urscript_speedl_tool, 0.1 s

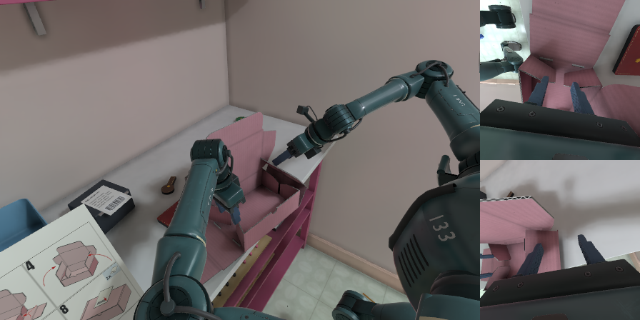R 124 472 662, -57 77 29, 64 19 74, 68. L -39 506 469, 14 98 14, -67 -1 74, 44. Base. Camera 1359, -1 58 81, 100 2 0

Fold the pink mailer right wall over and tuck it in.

speedl(in_tool([-0.026, -0.062, 0.039, -0.20, -0.01, 0.04]), a=5) # right
rq_move(97) # right
speedl(in_tool([0.000, 0.000, 0.000, 0.00, 0.00, 0.00]), a=5) # left
rq_move(148) # left
set_base([0.000, 0.000, 0.00])
